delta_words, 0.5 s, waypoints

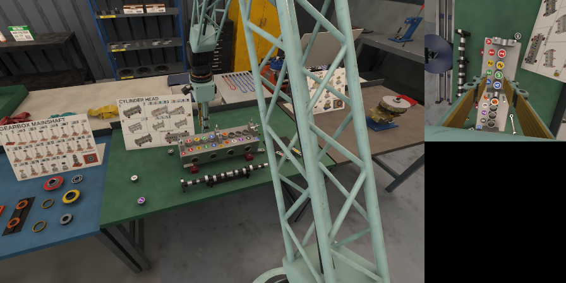R -42 574 731, 1 100 1, -28 -1 96, 48. Base. Head -16 43. Camera 1621, 0 68 73, 100 0 0

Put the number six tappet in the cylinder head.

R left 188 down 16 near 82 tipnear 1 tipleft 1 B500500500
